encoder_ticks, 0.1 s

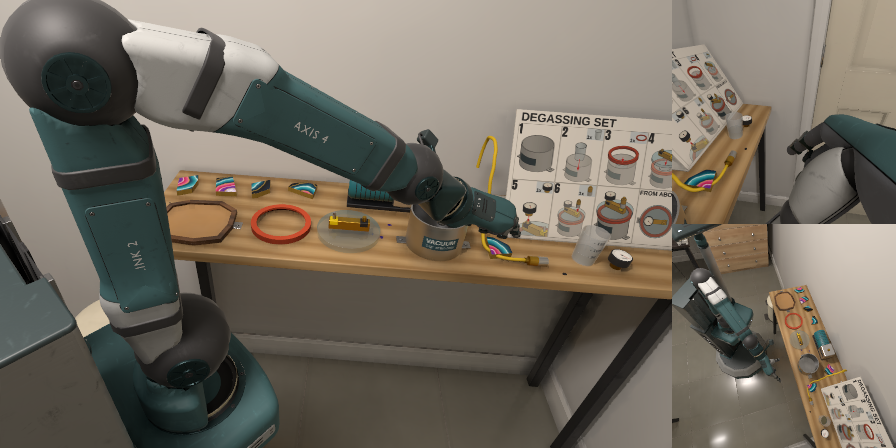R joints 24 -10 131 6 51, 511 -165 205, 56 26 -79, 46 -89 4, 72, tips 15 -12 123, 16 106 124, 6 44 74. Torso joints 482. Camera -74 -358 610, 61 53 -59, 69 -73 6
2325,1931,3541,2121,2625,72,15,-12,123,16,106,124,6,44,74,482

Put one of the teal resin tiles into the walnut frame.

2240,2000,3420,2302,2723,72,15,-12,123,16,106,124,6,44,75,482
